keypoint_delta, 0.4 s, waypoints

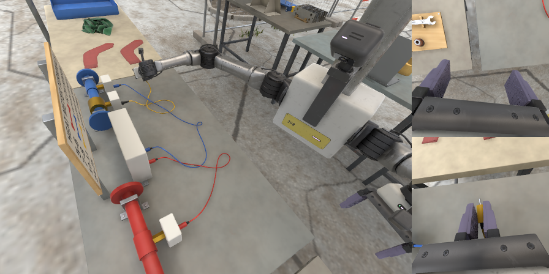R -318 633 993, -45 59 67, 83 0 56, 13. L 386 422 130, -39 91 -13, -25 3 97, 94. Base. Camera 710, 6 76 65, 100 -8 0

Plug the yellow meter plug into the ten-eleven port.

R593466416458500440424500438 L500500500 B500500500
